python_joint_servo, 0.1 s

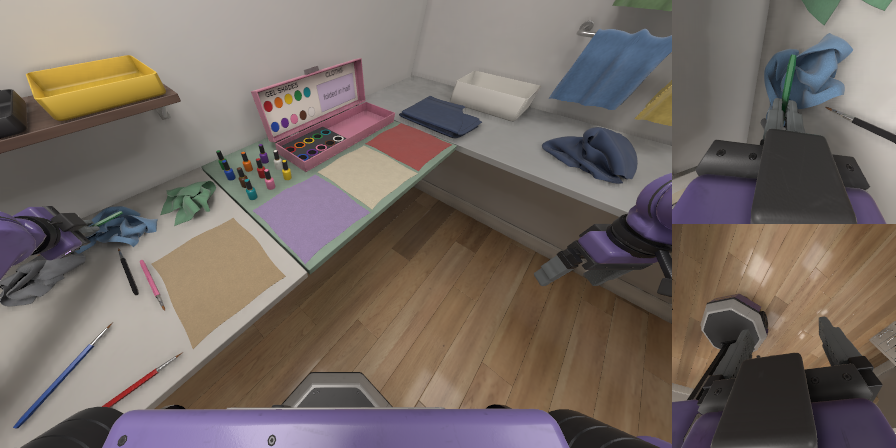R joints 110 106 89 122 -32 -139 70, 335 -469 75, 0 0 -100, 0 -100 0, 94. L joints 123 114 70 119 -100 -77 -17, 459 587 78, 66 33 -67, -45 -55 -71, 8. Torso joints 556. Base. Head 0 50. Camera 127 0 488, 64 0 -77, 0 -100 0
right.servo_j([1.922, 1.846, 1.555, 2.126, -0.550, -2.428, 1.224])
right.gripper.move(0.094)
left.servo_j([2.144, 1.994, 1.228, 2.069, -1.752, -1.336, -0.297])
left.gripper.move(0.008)
torso.move(0.556)
base.move(0.000, 0.000, 0.000)
head.move(-0.001, 0.872)

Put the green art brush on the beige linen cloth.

right.servo_j([1.923, 1.845, 1.554, 2.126, -0.551, -2.427, 1.224])
left.servo_j([2.123, 2.066, 1.261, 2.208, -1.722, -1.418, -0.227])
left.gripper.move(0.005)
base.move(0.000, 0.000, -0.001)
